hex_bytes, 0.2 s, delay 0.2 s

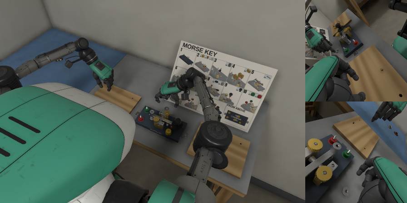R 73 805 665, 0 100 0, -96 0 29, 47, tips 15 3 123, 15 86 121, 7 43 74, -10 40 66, -21 39 60. L -223 756 721, -1 100 0, -87 0 50, 15, tips 15 -25 124, 15 -68 126, 6 -43 74, -10 -40 66, -21 -39 59. Base. Camera 849, 0 77 64, 100 -1 0

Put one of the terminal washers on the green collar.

800800800800800800C0C8108417DA8097DE7FB800800800800800800800800800800800800800800800D7A800800800800800800800800800800800800800800800800800800
